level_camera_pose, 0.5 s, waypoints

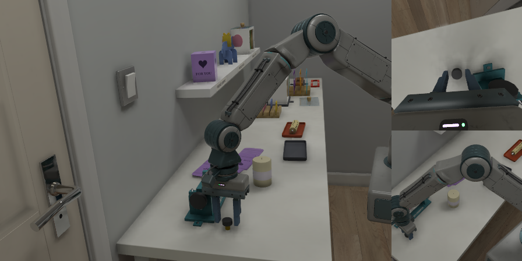R 38 514 878, -1 100 0, -92 -1 40, 41. Base. Camera 543, -3 30 96, 100 8 0
R509629469499600500408499540041 B500500500

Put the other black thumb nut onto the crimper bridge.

R509629470499600500408499540001
